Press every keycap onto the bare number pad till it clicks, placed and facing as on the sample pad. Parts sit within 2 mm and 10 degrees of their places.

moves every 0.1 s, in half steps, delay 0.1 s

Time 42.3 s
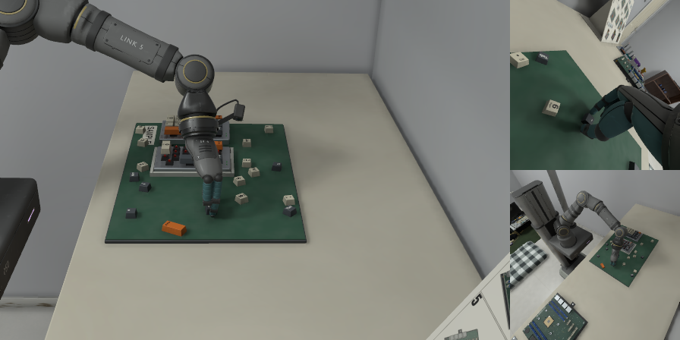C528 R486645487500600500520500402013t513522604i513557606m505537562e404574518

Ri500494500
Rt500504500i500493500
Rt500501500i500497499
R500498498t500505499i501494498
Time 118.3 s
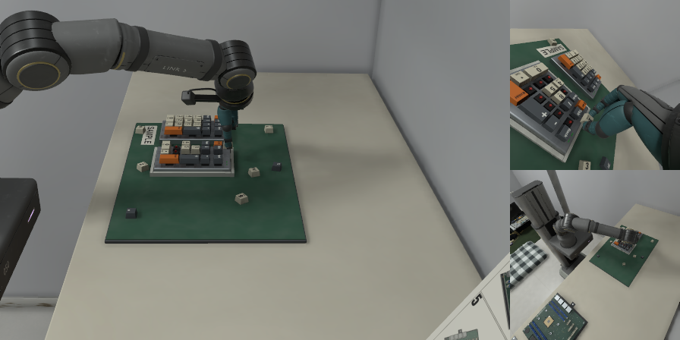C528 R489635532500600500500500600003t513527604i514550605m506536558e427573468

R359502527498494502500m500500497
R402512519
R446516509
R477516503m500500498
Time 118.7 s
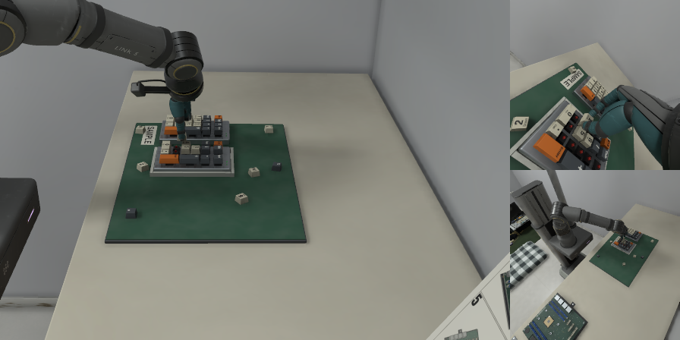C528 R469635536501600500498500600003t513527605i514550605m506537555e414561466

hold
R498506500
Rm500501499
hold
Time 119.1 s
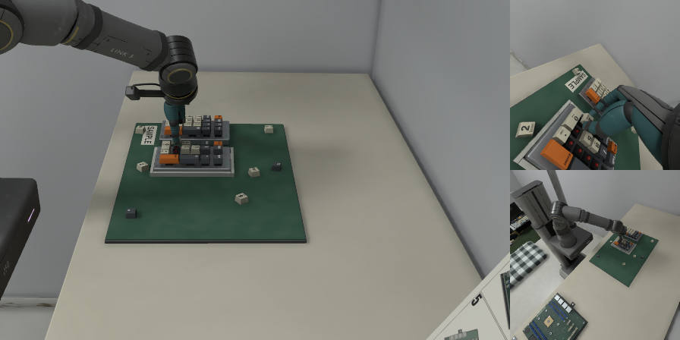C528 R467637537500600500497500600003t513527605i514550605m506537553e413560466

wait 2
R500504500
R500508500
R500512500
R500512498
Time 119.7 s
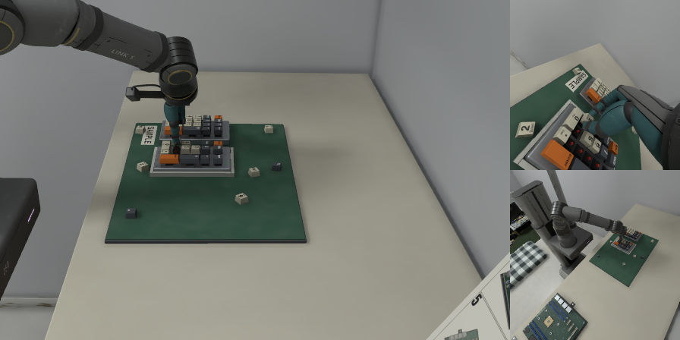C528 R467638537500600499497501600004t513527605i514550605m506538553e414561466

R500512498
R500514498
R500516500
R500516500
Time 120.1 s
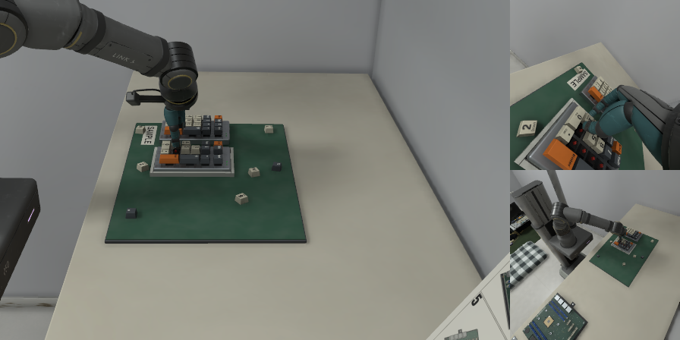C528 R467640537500600500497500600004t513527605i514550605m506538553e414561466

R500518500
hold
R500514498
hold
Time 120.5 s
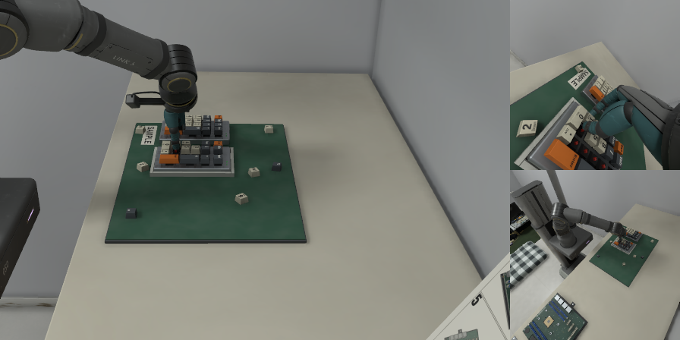C528 R467641537500600500497500600004t512527604i513550605m506538553e415562466

hold
R500506498t501505499i501494499
R500496498t500499500i500499500
R500492500i500501500
R500488500t500498500i500501500
R500478498t500498500i500502500
R497468504t500497500i500503500
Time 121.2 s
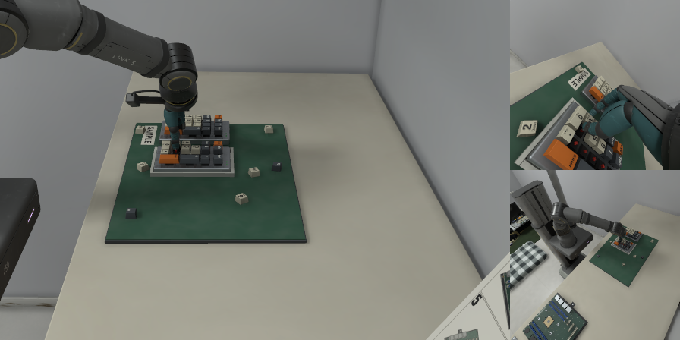C528 R467640537500600499497501600007t512525605i513552606m506538553e414561466

R476470527502506500500t500496500i500504500m500500501
R450480556502514500500m500499505
R419492588500520500500m500500505
R400498609500526500500i499501500m500500505
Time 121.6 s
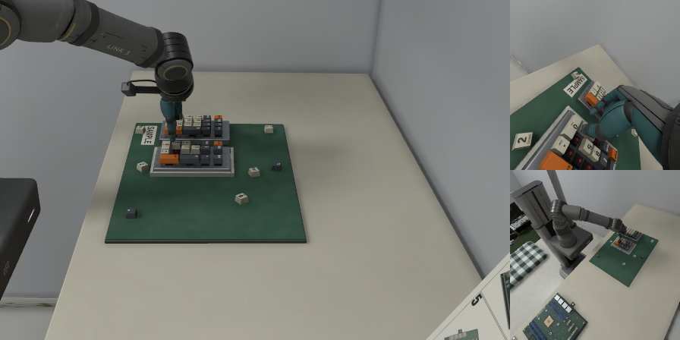C528 R464636540500600500500500600012t512522605i513556606m506537554e411559468

R398502611500526500500m499500505
R407506598502524500500t501500500m500500502
R438518566502516500500m500500502
R466528538m500500502
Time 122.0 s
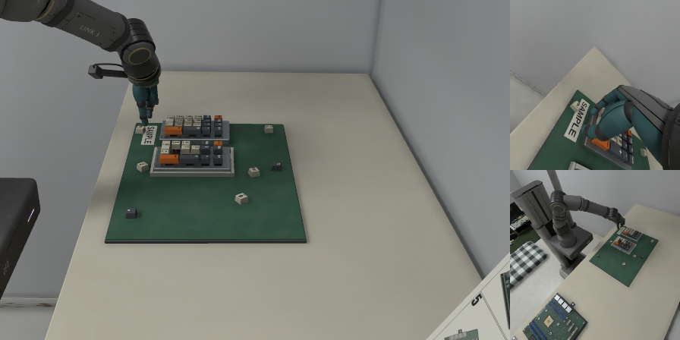C528 R449636557500600499513501599013t512521605i513557606m505537560e404554476

R492530517
R503528510
R505520507
R505512505
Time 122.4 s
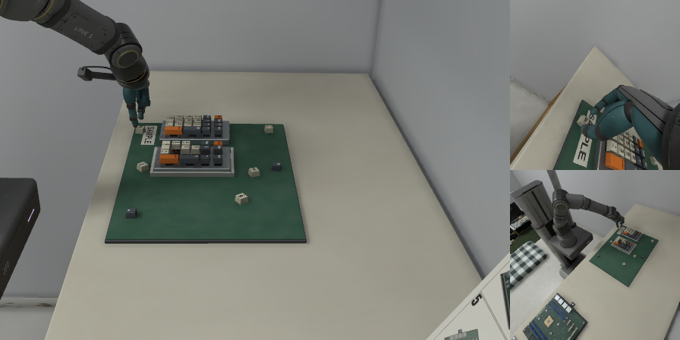C528 R445640562500600500517500599013t513521605i513557606m505537562e405555479

hold
hold
R502500498
hold
hold
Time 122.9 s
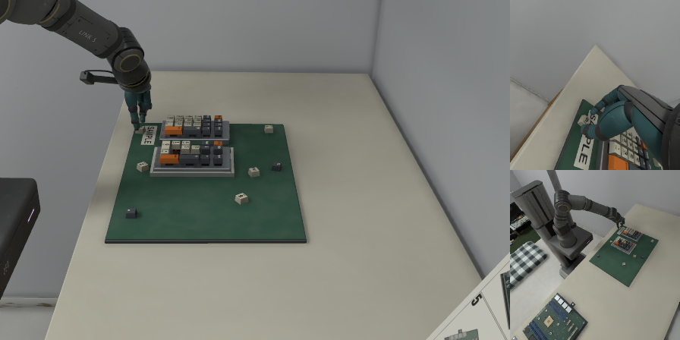C528 R445642562500600500517500599013t513521605i513557606m505537562e406556479

hold
R502506498
R502512498500498500500
R502516498
R500514498
hold
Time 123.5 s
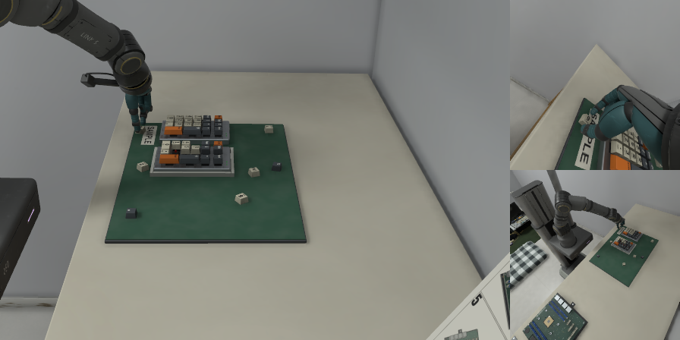C528 R445644562500600500516500599013t513521605i513557606m505537562e407556480

hold
hold
hold
R502500500500498500500t500503500i500496500
Rt500505500i501494500
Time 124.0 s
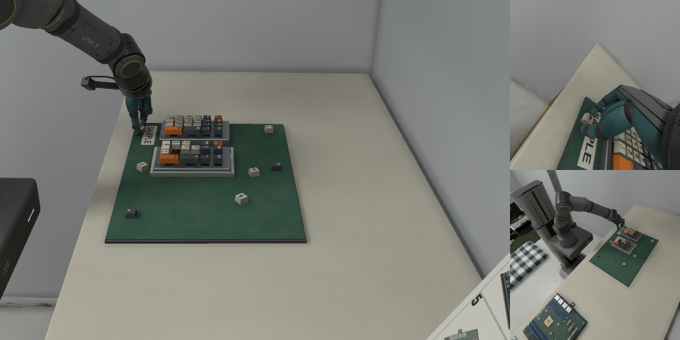C528 R445645562500600500516500599013t513521605i513557606m505537562e408557480

Rt500505500i501494500
R500498498t500505500i501494500
Rt500505500i501494500
R500496498t500503499i500496499
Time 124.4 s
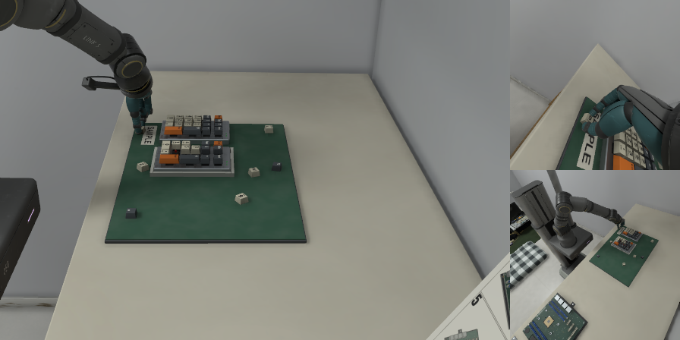C528 R445645563500600500515500599006t513525605i513551606m505537562e408557480

R500492498t501507498i501492497m500500498
R503480496500504500500t501511496i502488495m500500497
R515454482500520500500i502489496
R531432464500540500500t501513496i502488496m500500497
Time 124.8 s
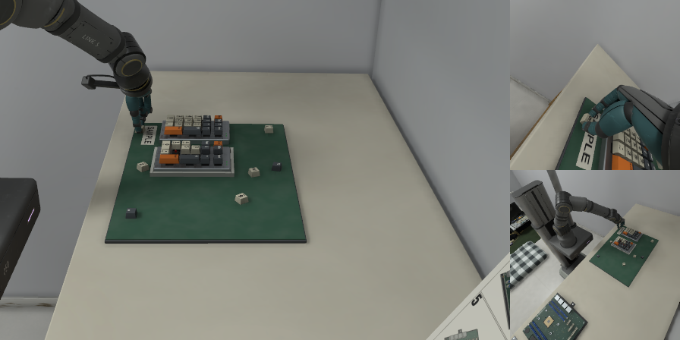C528 R445644562500600500516500599004t513526605i514549606m505537561e408557480

R556438435500570500500m500500497
R575458412500596500500
R589480395500614500500
R596490390500622498500t502512497m500500497
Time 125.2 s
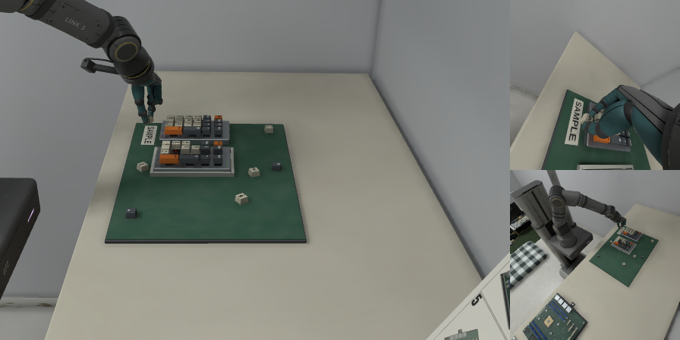C528 R452635554499600499545501589004t513527604i514549606m505537557e396552479

R596494390502624498500
R596496390500622498500
R586500403501608496500i501488496m500500498
R574502420499588496500e517508525
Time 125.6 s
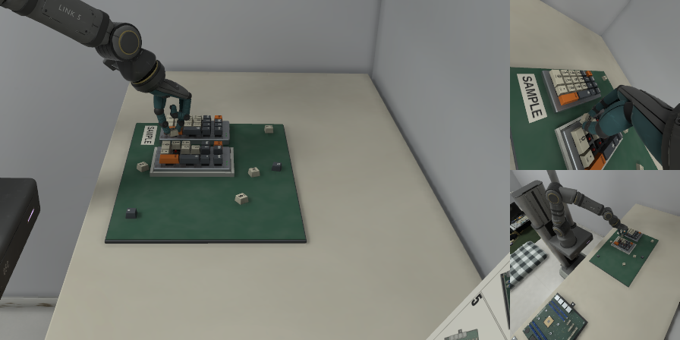C528 R467635538498600500590502543004t513527605i514549606m505537554e391550482

R550508446499560496500
R526514471
R512516488
hold
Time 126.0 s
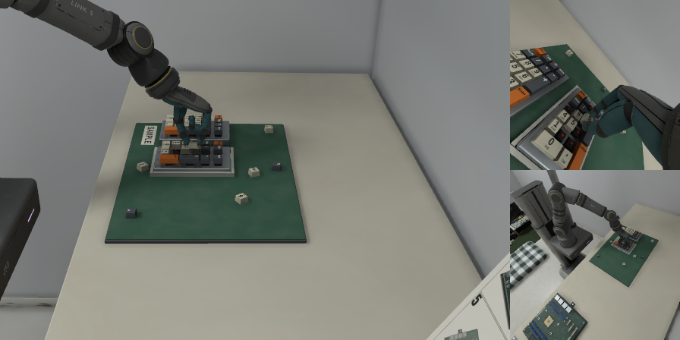C528 R476635528499600501600501505004t513527605i513550606m505537553e393551485

hold
R500504498
hold
hold
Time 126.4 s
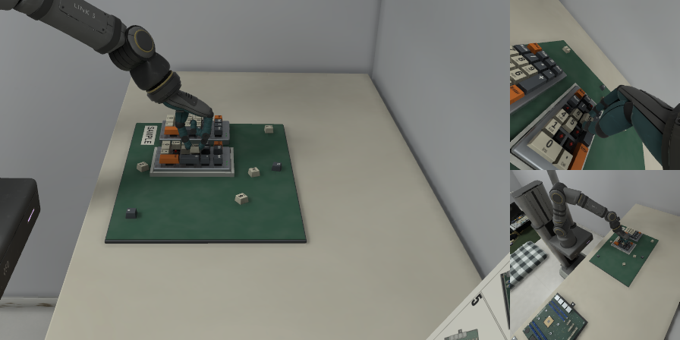C528 R477637527500600500600500503004t513527605i513550606m505537553e394552486

hold
R500504498500498500500
R502508498500496500500
R502512498
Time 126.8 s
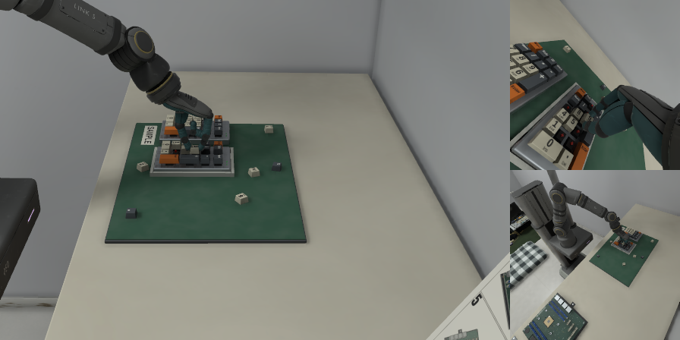C528 R477638527500600500600500504004t513527605i513550606m505537553e394552486

R502512498
R500512498
R500514500
R500516500
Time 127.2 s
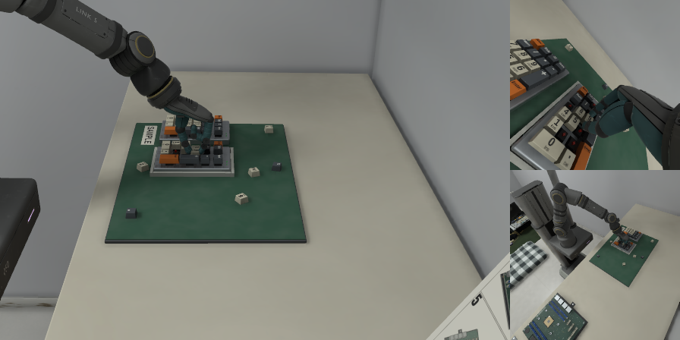C528 R477640527500600500600500505004t513527605i513550606m505537553e395552486

R500518500
R500518498
R500518498
hold
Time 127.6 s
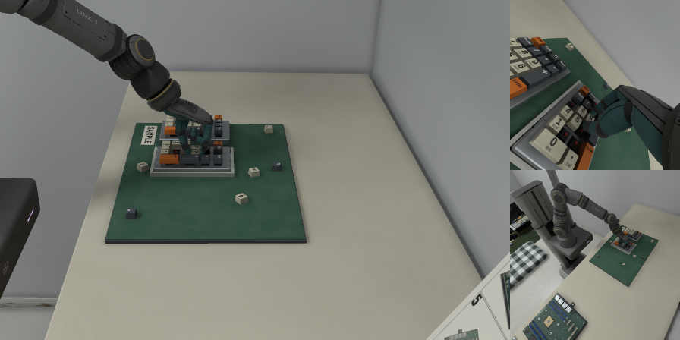C528 R477641527501600500600499505004t513527605i513550606m505537553e395552487

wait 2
R500506498t501509498i501491497m500501500
R500498498t500503499i500497499m500501500
R500494498t500499500i500501500m500499500
R500490498t500499500i500501500m500499500
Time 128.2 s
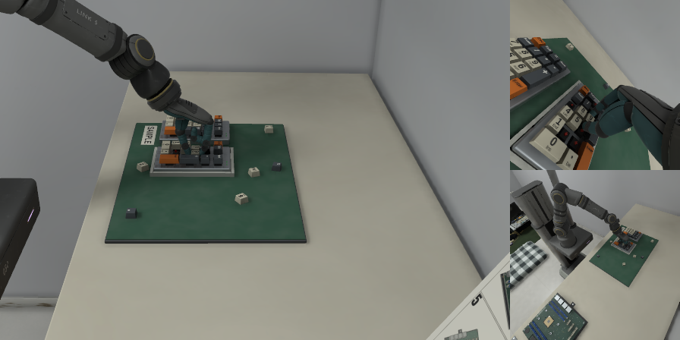C528 R477640527500600500600500505005t513526605i513551606m505538553e395552487

R500478498t500498500i500502500
R504466499t500497500i500502500
R527468498500504500500t500494500i499506500m500500501
R555480498500510500500t500497500m500500502
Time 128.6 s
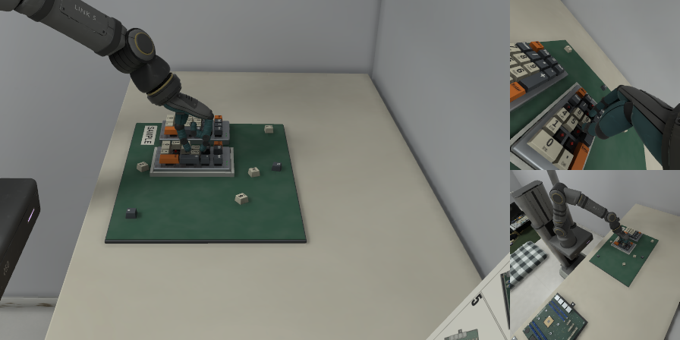C528 R477637527500600500600500505008t512524605i513553606m506537553e394552486

R593490499500518500500m500500506
R623496499500526500500m500500504
R642498498500530500500i500500499
R646504496500530500500m500500502
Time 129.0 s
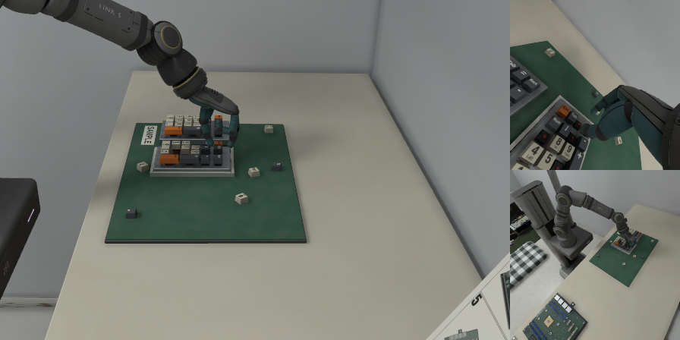C528 R491635528500600500600500495013t512521605i512558606m506536558e401555489

R632518496500526498500
R609532497502522498500
R576536492m500500502
R546532490500508498500
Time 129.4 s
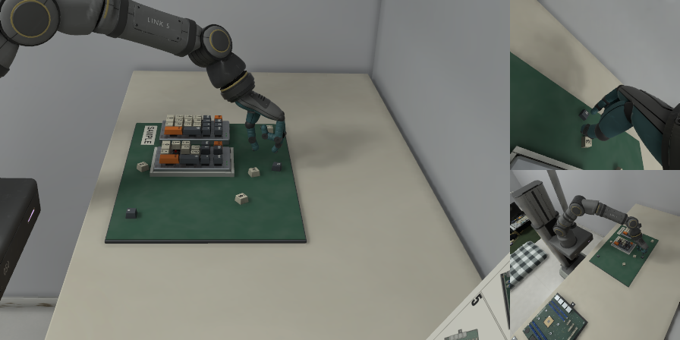C528 R511638527499600500598501481013t512521605i512558605m506536559e417567495

R521522491
R509512493m500500502
R505506495
hold
